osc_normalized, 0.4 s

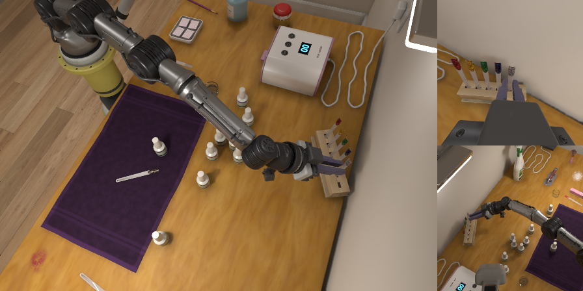R 625 490 90, 25 79 -57, 95 -30 0, 10. Camera 783 168 775, -43 11 -89, 38 92 -7

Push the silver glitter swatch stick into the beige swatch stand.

[-0.001, 0.000, -0.023, -0.005, 0.000, 0.000, 0.83]
